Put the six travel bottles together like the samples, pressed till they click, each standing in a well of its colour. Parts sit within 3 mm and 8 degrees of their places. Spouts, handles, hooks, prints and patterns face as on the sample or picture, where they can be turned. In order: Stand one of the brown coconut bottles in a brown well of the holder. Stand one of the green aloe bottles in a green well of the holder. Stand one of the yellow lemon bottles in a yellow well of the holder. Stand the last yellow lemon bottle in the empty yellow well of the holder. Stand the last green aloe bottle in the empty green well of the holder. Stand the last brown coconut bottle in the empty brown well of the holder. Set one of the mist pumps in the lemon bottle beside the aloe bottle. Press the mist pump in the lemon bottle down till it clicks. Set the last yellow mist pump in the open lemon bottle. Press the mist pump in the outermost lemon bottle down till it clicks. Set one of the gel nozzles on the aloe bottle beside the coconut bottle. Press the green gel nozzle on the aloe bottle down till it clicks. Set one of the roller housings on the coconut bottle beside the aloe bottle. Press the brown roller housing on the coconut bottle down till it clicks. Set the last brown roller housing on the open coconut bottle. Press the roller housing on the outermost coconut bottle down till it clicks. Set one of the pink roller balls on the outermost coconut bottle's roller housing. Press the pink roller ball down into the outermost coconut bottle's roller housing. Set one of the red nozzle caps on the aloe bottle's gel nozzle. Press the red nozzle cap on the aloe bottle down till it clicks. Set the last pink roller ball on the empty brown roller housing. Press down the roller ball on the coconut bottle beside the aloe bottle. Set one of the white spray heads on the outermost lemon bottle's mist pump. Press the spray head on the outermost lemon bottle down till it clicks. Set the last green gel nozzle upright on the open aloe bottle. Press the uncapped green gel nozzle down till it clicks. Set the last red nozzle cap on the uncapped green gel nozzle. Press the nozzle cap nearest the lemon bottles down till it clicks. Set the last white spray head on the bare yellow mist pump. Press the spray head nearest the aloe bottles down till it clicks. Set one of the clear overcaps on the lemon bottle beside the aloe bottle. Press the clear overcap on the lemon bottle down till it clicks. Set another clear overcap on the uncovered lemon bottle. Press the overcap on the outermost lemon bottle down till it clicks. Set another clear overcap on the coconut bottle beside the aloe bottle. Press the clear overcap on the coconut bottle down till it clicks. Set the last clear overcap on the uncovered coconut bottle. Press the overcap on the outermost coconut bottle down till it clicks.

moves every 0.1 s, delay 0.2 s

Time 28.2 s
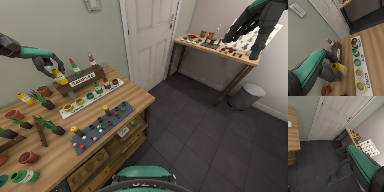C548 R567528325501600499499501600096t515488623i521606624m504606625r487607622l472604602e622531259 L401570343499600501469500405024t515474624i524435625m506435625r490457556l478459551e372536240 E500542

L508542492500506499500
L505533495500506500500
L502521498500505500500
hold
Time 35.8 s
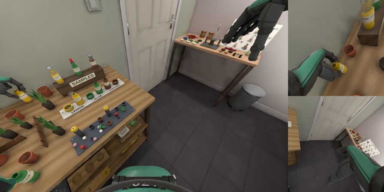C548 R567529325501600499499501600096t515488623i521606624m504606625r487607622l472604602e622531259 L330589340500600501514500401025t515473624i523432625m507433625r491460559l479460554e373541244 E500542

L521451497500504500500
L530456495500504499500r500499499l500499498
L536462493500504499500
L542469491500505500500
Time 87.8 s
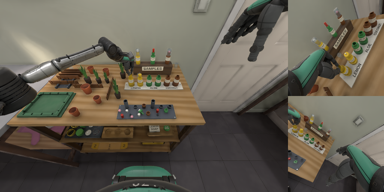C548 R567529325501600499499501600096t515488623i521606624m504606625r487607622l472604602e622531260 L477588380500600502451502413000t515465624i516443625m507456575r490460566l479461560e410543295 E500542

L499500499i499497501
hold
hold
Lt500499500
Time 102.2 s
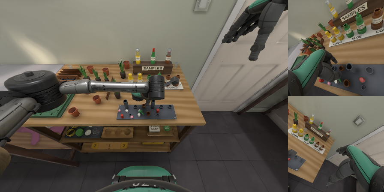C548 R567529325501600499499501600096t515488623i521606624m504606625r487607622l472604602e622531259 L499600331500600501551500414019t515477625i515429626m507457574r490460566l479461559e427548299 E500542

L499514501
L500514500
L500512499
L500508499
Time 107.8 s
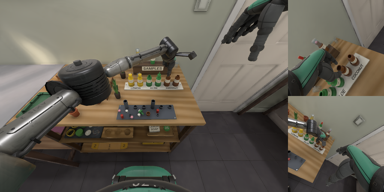C548 R567529325501600499499501600096t515488623i521606624m504606625r487607622l472604602e622531259 L538587380502600504463505407018t515476625i515431626m507455564r490457557l478460552e464540300 E500542

L501499499497500501500m500500504r500502505l500500502
L501502499497500501500m500500502r500501505l501500502
L501502499m500500502
Lm500500502r500500502l500500502
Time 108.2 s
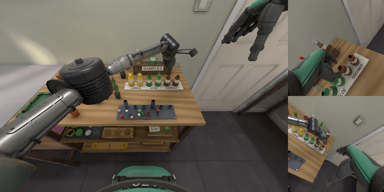C548 R567529325501600499499501600096t515488623i521606624m504606625r487607622l472604602e622531259 L539586380500600500463500407017t515476625i515431625m506456570r490460564l478461556e467539299 E500542

Lm500500502r500500501l500500502
Lm500500502
Lt500497500i500502500m500500503l501500502
Lt500494500i500504500
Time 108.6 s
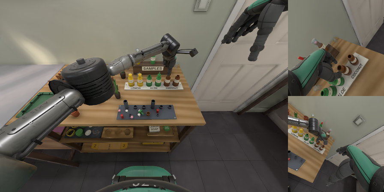C548 R567529325501600499499501600096t515488623i521606624m504606625r487607622l472604602e622531259 L539586380500600500463500407017t515476625i515431625m506456572r490460566l478461559e467539299 E500542

hold
Lt500495500i500504500
Lt500495500i500504500
Lt500495500i501504500
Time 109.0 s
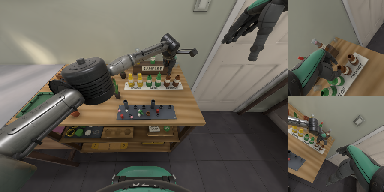C548 R567529325501600499499501600096t515488623i521606624m504606625r487607622l472604602e622531259 L539586380500600500463500407009t515470625i515435625m507456574r490460566l479461560e467539299 E500542

Lt500495500i501504500
Lt500495500i501504500
Lt500495500i500504500
Lt500495500i500504500
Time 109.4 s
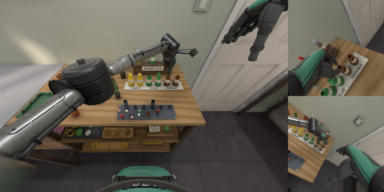C548 R567529325501600499499501600096t515488623i521606624m504606625r487607622l472604602e622531259 L539586380500600500463500407001t515464625i516440625m507456575r490460566l479461560e467539299 E500542

Lt500495499i500504500
Li501504500
Lt500498500i501504500
L500502500i501505500
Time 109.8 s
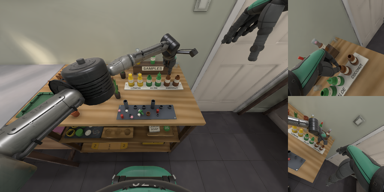C548 R567529325501600499499501600096t515488623i521606624m504606625r487607622l472604602e622531259 L539586380500600500463500407000t515458624i516444626m507456575r490460566l479461560e467539299 E500542

L500505500t500498499i500503499m500500499
L500507500t501492497i501508497m500500498r500500498l500500498
L499509500t501488496i502512495m500500497r500500497
L499514500t500489497i501509497m500500497r500500497l500500497
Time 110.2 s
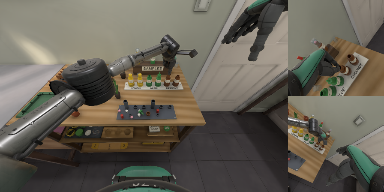C548 R567529325501600499499501600096t515488623i521606624m504606625r487607622l472604602e622531259 L539588380500600500463500407000t515459624i517448626m507456574r490460566l479461559e467540299 E500542

L498519500t500497500i500501500m500500497r500500497
L498522501t500498500m500500499r500499500
L498526502t501490497i502511496r500499500
L498527502t501491497i502511496m500500498r500499498l500499498
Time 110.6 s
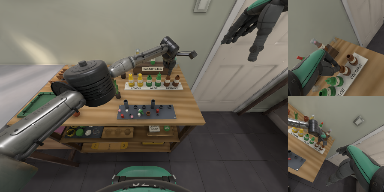C548 R567529325501600500499500600096t515488623i521606624m504606625r487607622l472604602e623531261 L539588381501600502463502407000t515457625i517447626m507456570r490460562l479461557e468541300 E500542

L498526502m500500497
L498520502t501490497i502512496m500500497r500500497l500499498
L498512501t501489496i502513495m500500497r500499497l500499498
L498507501t501491497i502512496l500499498
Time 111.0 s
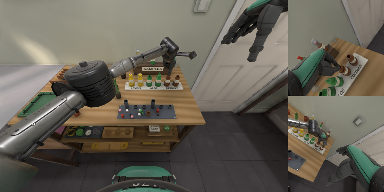C548 R567529325501600500499500600096t515488623i521606624m504606625r487607622l472604602e623531261 L539588381502600502463502407000t515457625i517447626m507456568r490459560l478460555e468541300 E500542

L498503501t501492497i501510496
Li501511496e500496501
L499503500r499500500
Lt501487495i502514495m500499499
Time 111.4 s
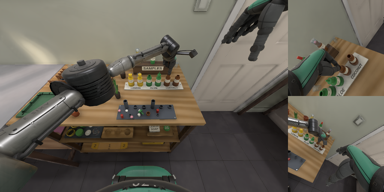C548 R567529325501600499499501600096t515488623i521606624m504606625r487607622l472604602e622531259 L539587380500600500463500407000t515458625i516447626m507456566r490458558l478459553e467539299 E500542

Lm500499498r500499499l500500499
Lt501488496i502513495
Ri499500500m500493500r500499500 Lt502490497i502511496
Ri497500500m500467494r500480501l501492504 Li502511496
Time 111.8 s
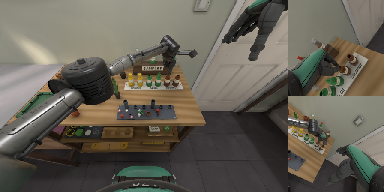C548 R567529325501600499499501600096t515488623i521606624m504606625r487607622l472604602e622531259 L539588380500600500463501407000t514457624i516448626m507455564r490457557l478459552e467539299 E500542

Ri495500500m501445473r501448487l503463506 Lt502489496i502512496
Rm502451457r502438457l507439486
Ri497500500m502474462r502460448l506448460 Lt502490496i502511496
Rr502488463l504475456 L499502500t502491497i502510497m500500501l501500501
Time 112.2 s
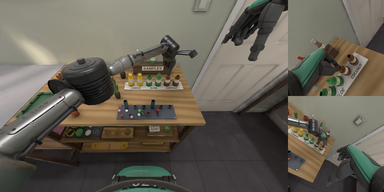C548 R567529325501600499499501600075t515488623i517604624m505551598r489552605l475563607e622531259 L539588380500600501463501407000t514457625i516448626m507455564r490457557l478459552e467539299 E500542

Rm500497492r501499488l500497472 Lt501494498i501505498m500500502r500501501
Rm500500494r500500498l500500492 Lt501499499i500499500m500501505r500502504l501501504
Rm500500496r500500498l501500498 Lt500500499i500498500m500501505r500501502l500501502
Rr500500498l501500498 L499501500t500503500i499495501m500501505r500500502
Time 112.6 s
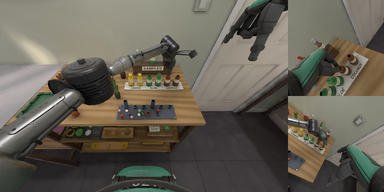C548 R567529325501600499499501600071t515488623i515605624m506543576r490540570l479538562e622531259 L539588380500600500463500407000t514459625i517449625m507456566r490458559l479459553e467539299 E500542

Rr500500498 L499500500t500508500i498487502m500500505r500500502l500500502
Rr500500498 Lt500512500i498485501m500500504
Rl500501499 L498498499t500512500i498482501m500500503r500500502
L491492496i498485498r500500502l500500502
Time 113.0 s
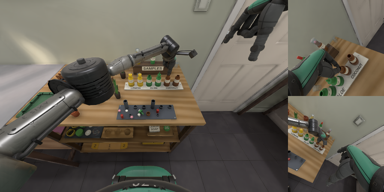C548 R567529325501600499499501600072t515488623i515605624m506543574r490540567l479538560e622531259 L539588380500600500463500407000t514465624i516442627m507456573r490459562l478460556e467539299 E500542

L482484492500499500500t500502500i499494498
L469480486i500501499r500500502e450491510
L458480480500498500500i500504500l500500501e439489507
L451482477499498500500
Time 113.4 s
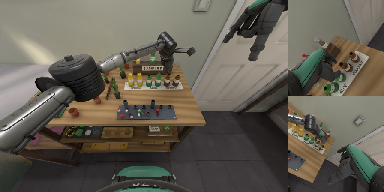C548 R567529325500600499499501600072t515488623i515605624m506543574r490540566l479539559e622531259 L531582377500600501464501407014t514472624i515431625m507457574r490459564l478460558e454537302 E500542

L451482476499498500500t500499500r500501501l500501501
L452483476499498500500
L452483477499498501500r500501501l501501501
L451484477499498501500e451492484
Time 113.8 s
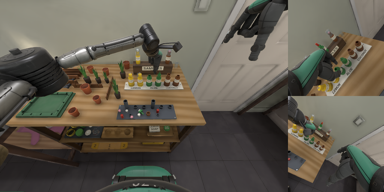C548 R567529325500600499499501600072t515488623i515605624m506543574r490540566l479539559e622531259 L511575367501600501467501406011t514471624i515434625m507457574r490459565l478461559e428535301 E500542

L451484477499498500500e453492481
L451484477499498500500e454494477
L451485476e456496474
L451484477499498500500e460495472
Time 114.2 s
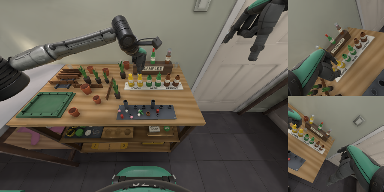C548 R567529325500600499499501600072t515488623i515605624m506543574r490540566l479539559e622531259 L490568357500600501470501405011t514471624i515434625m507457574r490460566l479461560e408532293 E500542

L451485477e461496468
L451484477499498501500
L450485477499498501500
L450485477499498500500
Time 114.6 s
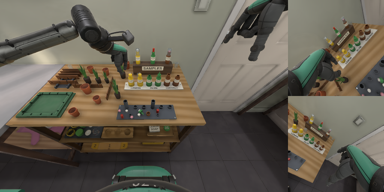C548 R567529325500600499499501600072t515488623i515605624m506543574r490540566l479539559e622531259 L470562347500600501473501404011t514471624i515434625m507457574r490460566l479461560e391531280 E500542

L450485477499498500500
L451486477499498500500
L451486477499498500500
L450486477499498500500
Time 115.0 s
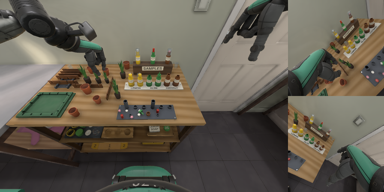C548 R567529325500600499499501600072t515488623i515605624m506543574r490540566l479539559e622531259 L446555335500600501476501403011t514471624i515434625m507457574r490460566l479461560e378530261 E500542

L450486477499498500500
L450487476499498500500
L451487477500498501500
L454489478500498501500
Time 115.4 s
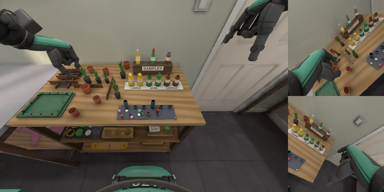C548 R567529325500600499499501600072t515488623i515605624m506543574r490540566l479539559e622531259 L428551326500600501479501402011t514471624i515434625m507457574r490460566l479461560e372530240 E500542

L458491480499498500500
L467495485499498500500e500504473
L477499490e501505483
L488500495500499500500
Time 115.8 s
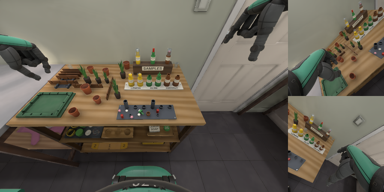C548 R567529325501600499499501600072t515488623i515605624m506543574r490540566l479539559e622531259 L410547318500600501482500402011t514471624i515434625m507457574r490460566l479461560e371530224 E500542

hold
hold
hold
R493504499t500505501i500490501
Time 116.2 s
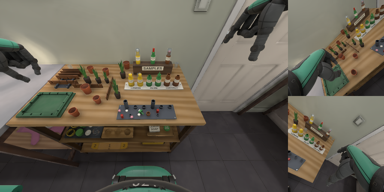C548 R567529325501600499499501600072t515488623i515605624m506543574r490540566l479539559e622531259 L407547317500600501483501402011t514471624i515434625m507457574r490460566l479461560e372531221 E500542

R485510498500501500500t500511501i500485501
R480514498t500512501i500485501
R479517498500501500500t500513500i500487500
R478520498500502500500t500512500i500487500
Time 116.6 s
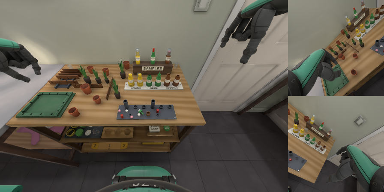C548 R562532324501600499500501600054t515498624i515590625m506543574r490540566l479539559e621532261 L407547317500600501483501402011t514471624i515434625m507457574r490460566l479461560e372531221 E500542

R476522498t500513500i500488500
R475524498500501500500t500512500i500489500
R475525498500501500500t500511500i500495500
R476525498t500509500i500496500
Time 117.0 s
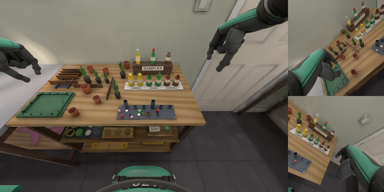C548 R551543323501600499502501600028t515515624i515573625m506543574r490540566l479539559e619534266 L407547317500600500483500402011t514471624i515434625m507457574r490460566l479461560e372531221 E500542

R476524497500501500500t500506499i501491498m500500499r500500499
R476524497500502500500t500499500i500498500m500501500r500501500
R476525498t500499500m500501500
R476525498500501501500t501513498i501490498m500500499r500500499l500500499
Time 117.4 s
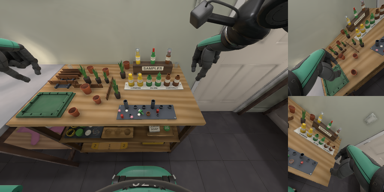C548 R542552322501600499504501600019t515522624i516568624m506543574r490540566l479539559e615538272 L407547317500600500483500402011t514471624i515434625m507457574r490460566l479461560e372531221 E500542

R476525498500501501500t500502500i500501500m500500501r499500500l500499500
R477525497501501500500t500505499i500496499m500499500r500500499
R477526497501501500500t500495501i499507501m500500501r500500501l500500501
R477526498500501500500t500497501
